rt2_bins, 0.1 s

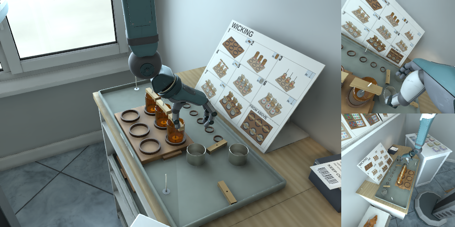R 570 45 124, 4 2 -100, 100 3 4, 64, tips 15 7 124, 21 85 126, 4 86 125. Camera 426 -598 627, 11 81 -58, 99 -13 0

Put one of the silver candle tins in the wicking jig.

0 129 123 118 128 128 127 86 128 128 128 128 128 128 128 128 128
